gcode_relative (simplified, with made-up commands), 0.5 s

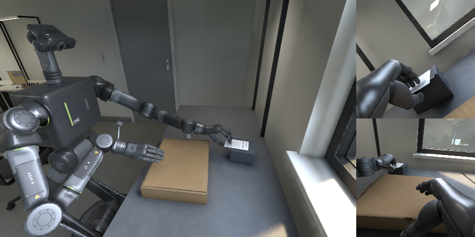R 404 -5 100, 39 52 -76, 92 -25 30, 96, tips 15 -12 123, 21 106 124, 4 107 126, -13 107 122, -28 105 102. L 757 151 78, 71 -13 -70, -68 13 -72, 21, tips 15 -29 125, 21 -65 126, 4 -65 126, -13 -65 122, -28 -68 109. Base. Camera 684 -626 611, -20 87 -45, 98 19 -7

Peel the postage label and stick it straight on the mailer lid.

T1 G91 G1 X0.1 Y0.0 Z0.4
T2 G91 G1 X0.0 Y0.0 Z0.0 A0.0 B0.0 C0.0 S6.1
T2 M100 (thumb) 0.0 -7.4 0.0
T2 M100 (index) 0.0 8.3 0.5
T2 M100 (middle) 0.0 8.6 0.1
T2 M100 (ring) 0.0 7.4 0.0
T2 M100 (little) -0.2 7.5 0.0
